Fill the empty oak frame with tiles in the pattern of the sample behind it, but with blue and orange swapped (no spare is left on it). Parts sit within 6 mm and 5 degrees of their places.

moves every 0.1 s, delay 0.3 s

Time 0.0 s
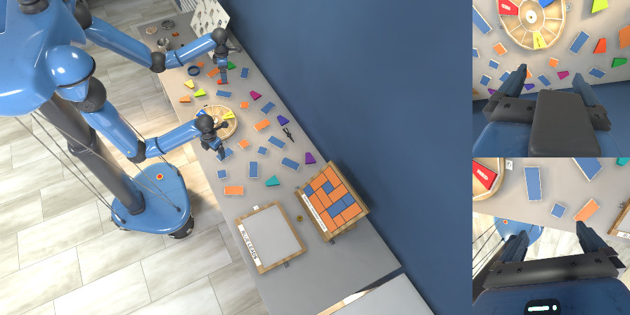C560 R463795430508600503576495435094e384761410 L474772533503600500495500600094e397737519

hold
B502498495
B506492482
L501500499 B512484464
B517477450
B520473441
B520471437
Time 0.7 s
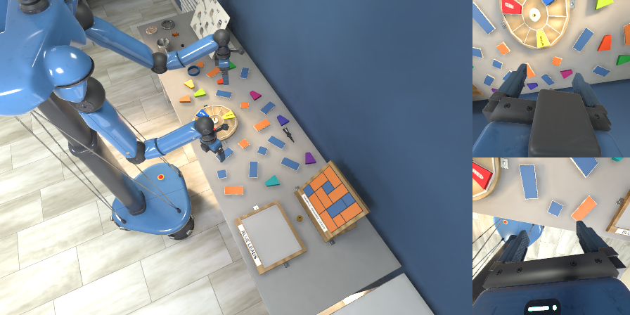C560 R464795424509600502573495432094e385761408 L478772528504600499499501600094e400737517

B520471438
B517475446
B513482458
B507490474
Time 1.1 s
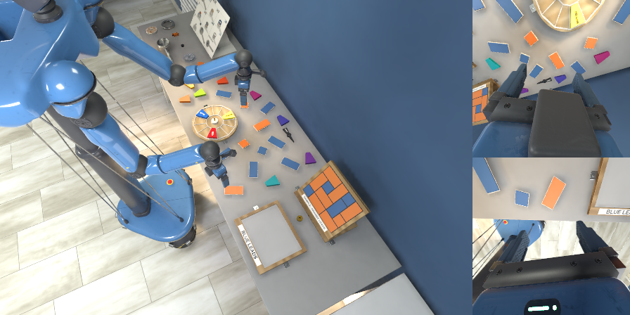C560 R471796387508600501558496418094e389761388 L506773485503600500519500598094e427737491

hold
hold
hold
hold
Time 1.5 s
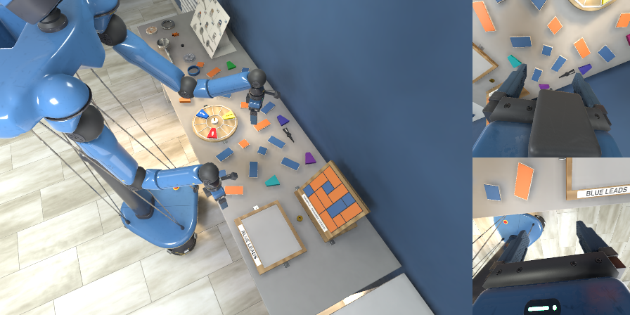C560 R470796371509600500550496414094e388761379 L513772466503600500528499596094e436737479

hold
hold
hold
hold
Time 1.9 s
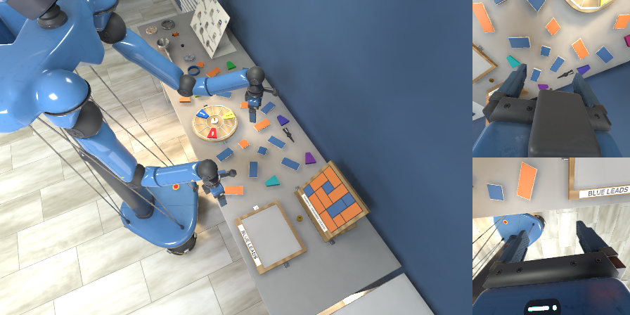C560 R469795374509600499551495414094e388761380 L512772469503600499527500596094e435737480

hold
hold
R496495498498497500500 L501500509500502499465
R493492493497494500500 L504501517500504498500
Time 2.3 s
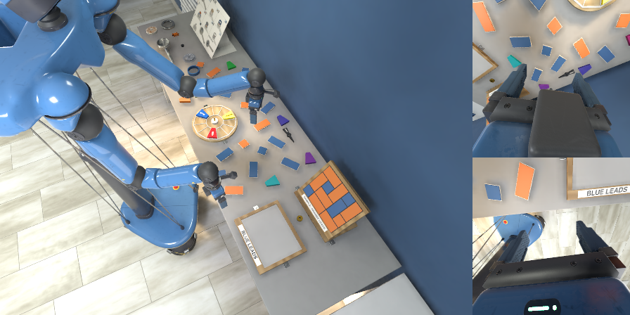C560 R470796372509600500551496414094e388761380 L513772467503600499528500596094e435737479

R493490491495489499500 L506502531501507497500
R493490491493485498500 L507502544502510497500
R492489493492484498500 L506502552503511496500
R492489493491484497500 L504503556503511496500
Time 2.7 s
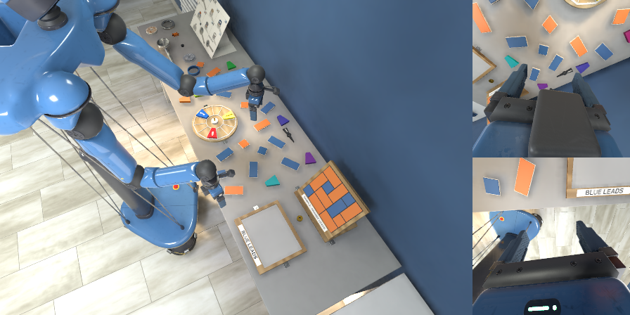C560 R467793371510599496558491419094e387761380 L515773476506600499533499594077e435738483

R492489493492484496500 L502503556503511496500
R493489492493484496500 L500502555504512496500
R493489491493483496500 L497501554505512496500
R494490492493483495500 L495501554506511497500
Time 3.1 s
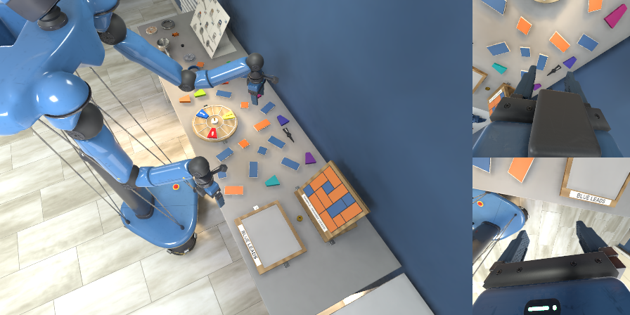C560 R464789368515598488574480436094e383761380 L517774496511599502547494588059e434739490

R494490493493484495500 L493501554506511497500
R494489493494484494500 L491501554506511497500
R494489494494484494500 L488501554506511498500
R494489494495484494500 L486501554507511499500
